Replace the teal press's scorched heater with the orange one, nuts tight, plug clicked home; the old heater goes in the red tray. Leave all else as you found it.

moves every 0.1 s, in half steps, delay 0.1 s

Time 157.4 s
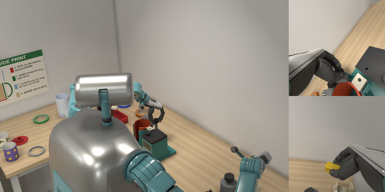C528 R599734532488575565591483538019t515529624i521562625m504562625e550727431 L503754652498600501405499470020t517470625i524436625m506435625e408702641

L500498504498588499500e524502504
L501498503498592499500
L503498503500602500500
L503500503500610500500
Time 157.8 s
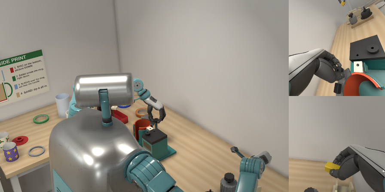C528 R599734532488575565591483538019t515529624i521562625m504562625e550727431 L503754652498600501406498533019t518470625i524437625m505435626e412703641

L503498503498618499500e615504498
L504498502498616499500t497484495i498507498m500508497
L504498500498578499500t499495499i499502499m500503499
L503498499500532500500t500501500i500499500m500499500
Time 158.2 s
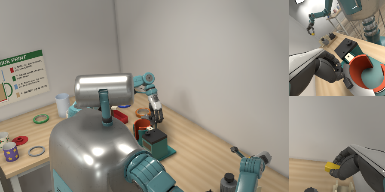C528 R599734532488575565591483538019t515529624i521562625m504562625e550727431 L503754653500600500457500590019t518470625i524436625m505435626e433705641

L503498499t499501500
L503498499500492500500t499501500i500499500m500498500
L502500501500450500500t499502500i500498500m500497500
L500500500502406501500t498505499i500495500m500495500
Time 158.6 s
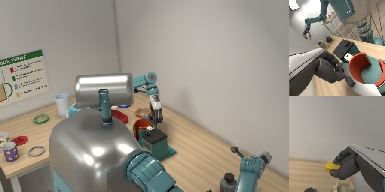C528 R599734532488575565591483538019t515529624i521562625m504562625e550727431 L503754652500600501458499591024t519473625i524434625m505433626e437705640

L498500499500386500500t497504499i500496500m500497500e381490507
L498498499499388497500t496496500i499503500m501503500
L501498498499424497500i499506500m501506500
L501500498499468497500t499494500m501506500
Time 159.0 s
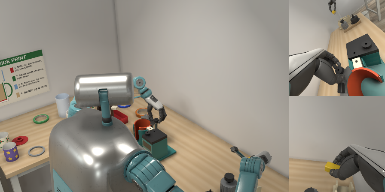C528 R599734532488575565591483538019t515529624i521562625m504562625e550727431 L503754653499600501407499537027t515474625i524433626m506432626e417703642

Lt500499500i500506500m500506500
Lt501497499i500501499m500501499
L500502500500532500500t501489497i500503499m500503498
L499502502499576502500t502481495i499506498m500506497
